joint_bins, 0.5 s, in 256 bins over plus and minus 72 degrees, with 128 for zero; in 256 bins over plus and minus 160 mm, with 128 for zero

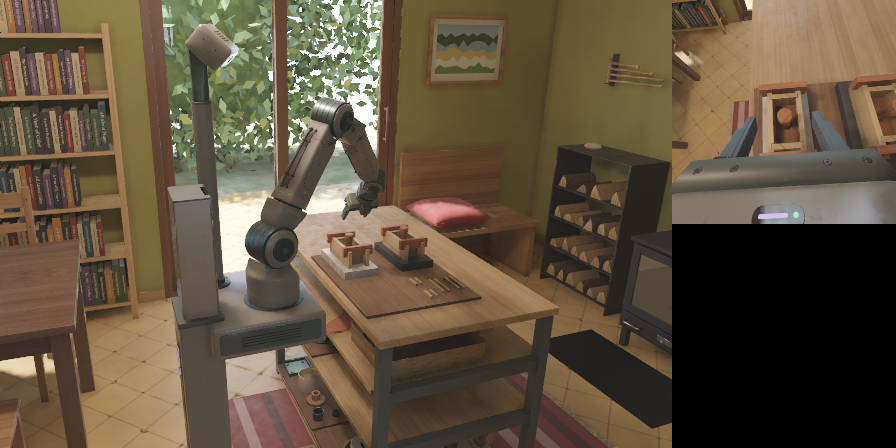R joints -18 29 16 111 -118 -34 -112, 445 392 224, -1 69 -73, 100 2 1, 70. Torso joints 570. Base. Camera -319 -1431 863, 34 88 -32, 94 -35 1

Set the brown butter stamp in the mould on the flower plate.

129 127 128 129 127 127 128 163 128 128 128 128
